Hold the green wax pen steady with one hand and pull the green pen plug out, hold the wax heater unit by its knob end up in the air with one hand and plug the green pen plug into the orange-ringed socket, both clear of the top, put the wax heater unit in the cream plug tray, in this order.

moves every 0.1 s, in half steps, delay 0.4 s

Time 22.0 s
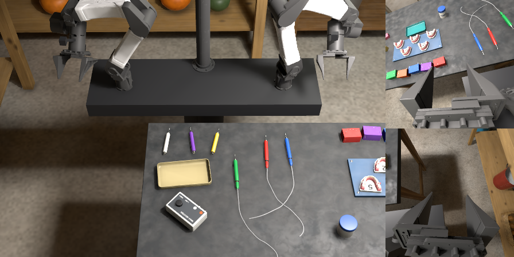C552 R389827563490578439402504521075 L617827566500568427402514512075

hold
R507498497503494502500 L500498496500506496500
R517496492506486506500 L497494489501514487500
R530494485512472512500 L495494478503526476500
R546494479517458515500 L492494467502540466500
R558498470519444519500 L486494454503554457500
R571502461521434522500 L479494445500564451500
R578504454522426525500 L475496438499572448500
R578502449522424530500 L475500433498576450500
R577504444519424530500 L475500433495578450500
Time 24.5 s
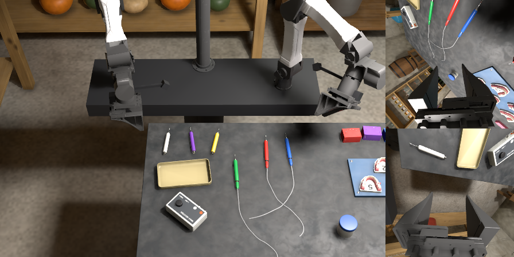C552 R454837524498597477519478404075 L596827523463575446564563544054

R655552468482426529500 L469504436472580464500
R654554474481426528500 L469504436470580465495
R654556482479428527500 L470504437469580467500
R657558488477428526500 L470504437466580467495
R643552496476436523500 L470506437465580469500
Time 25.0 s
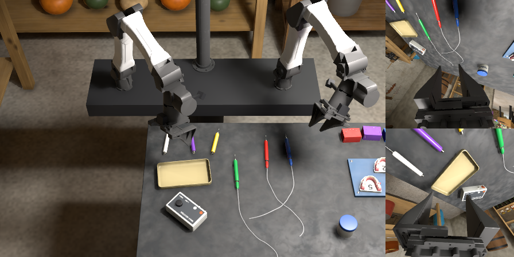C552 R485846513492594466572482433075 L590827510456577455589542485039

R619546500480446518500 L469506436464580471500
R585534503484460514500 L467506435465580474500
R559524503490472508500 L465504434463580475500
R537516501492484505500 L468504441466574479500
L471504452470562484500
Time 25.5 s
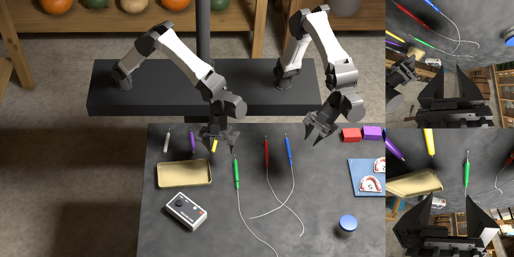C552 R520857509498585447599493485075 L583828495450578463566507425029

L477504465478546489500
L482504475485532493500
L489504484492520498500
hold
hold
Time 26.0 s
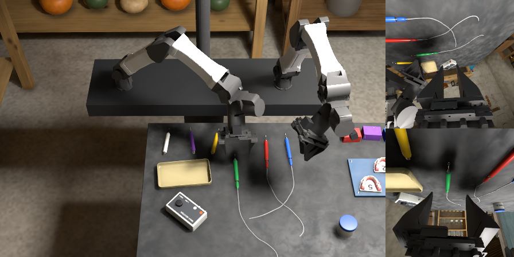C552 R529860510503582443600497501075 L577829483446579471518477404029

hold
R499522497502498504489 L492502498
R492540498507498504470
R492550502507494504500
R490554501508494502483
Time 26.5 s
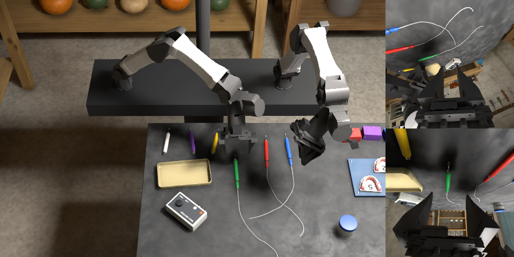C552 R529860510503582443600497501075 L576829481445579472507472404029

R487562499507494504500
R487566499509496505500
R489562503507496504500
R492554505
R492542505
